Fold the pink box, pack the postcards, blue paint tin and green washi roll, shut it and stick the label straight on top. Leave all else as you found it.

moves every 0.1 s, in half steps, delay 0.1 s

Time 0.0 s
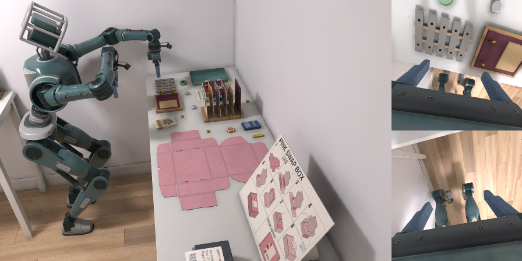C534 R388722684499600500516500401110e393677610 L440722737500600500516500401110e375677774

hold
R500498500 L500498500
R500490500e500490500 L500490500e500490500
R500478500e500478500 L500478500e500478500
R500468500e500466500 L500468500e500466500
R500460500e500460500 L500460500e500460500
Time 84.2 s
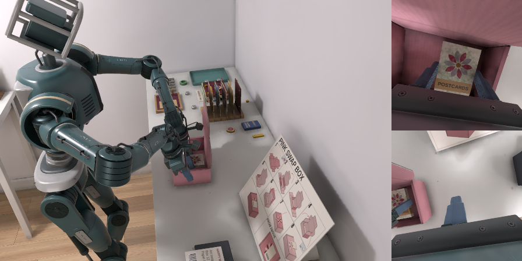C534 R487715498534594503509500400000e445639429 L488741554526597502508500400073e448659618

L500548500
L500532500500500500510
L500516500500500500509
hold
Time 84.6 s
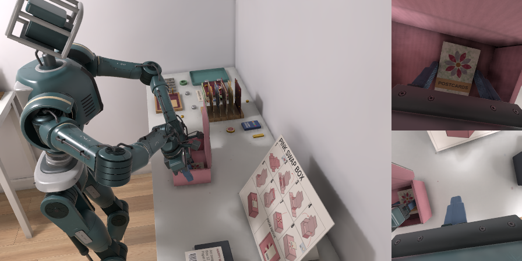C534 R487715498534594503509500400000e445639429 L488750554526597502508500400082e447665616

hold
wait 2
L500454500
L500408500e510444520
L501386502
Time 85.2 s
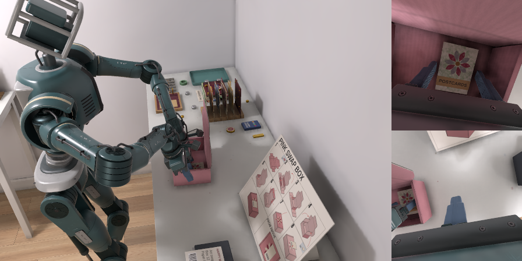C534 R487715498534594503509500400000e445639429 L488741554526597501508499400082e448660618

L498396501
L498436501
hold
hold
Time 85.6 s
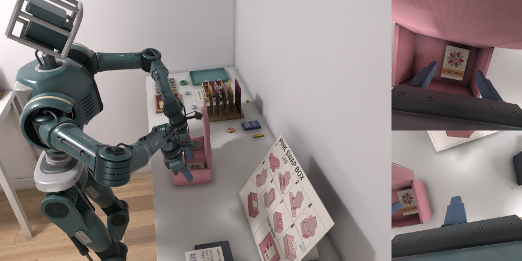C534 R487715498534594503509500400000e445639429 L488726554526597501508499400082e449652621

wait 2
L500500500
B500501498
B499505492
B497511482
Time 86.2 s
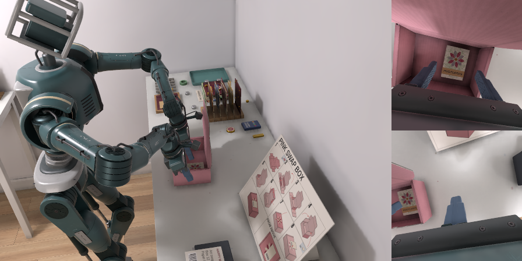C534 R487715498534594503509500400000e445639429 L488726554526597502507500400082e449652621

B496517472
B495522464
B495527457
B494531451
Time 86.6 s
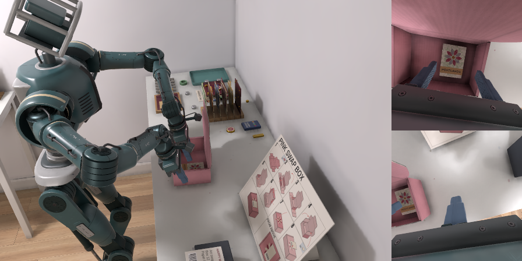C534 R482715495534594501501501400000e434639430 L486726551526597500500500400082e453652621

B494533446
B494535443
B494536441
B493536441
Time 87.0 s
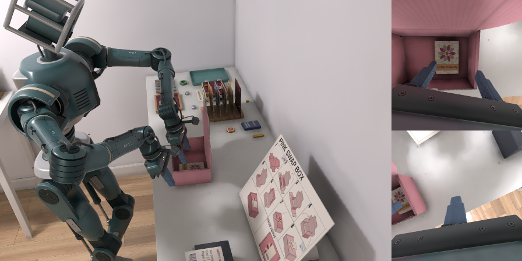C534 R470715492534594495485501401000e412639435 L483726546526597496484500401082e461652620

B493535442
B494534444
B494531449
B495528455
